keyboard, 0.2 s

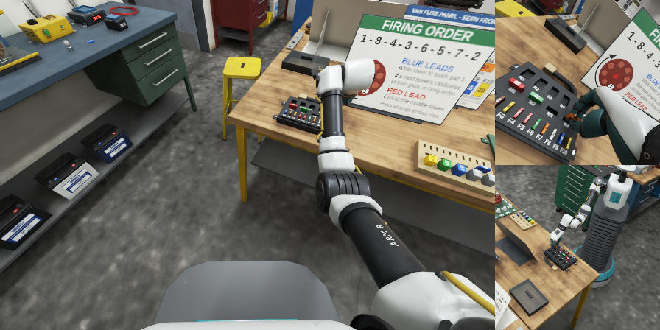R 308 461 581, -2 100 1, 41 0 91, 4, tips 16 38 124, 24 58 125, 6 57 126, -10 43 56, -22 42 50. Base. Camera 531, 0 81 59, 100 0 0

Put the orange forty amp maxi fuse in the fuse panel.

> f7 x4
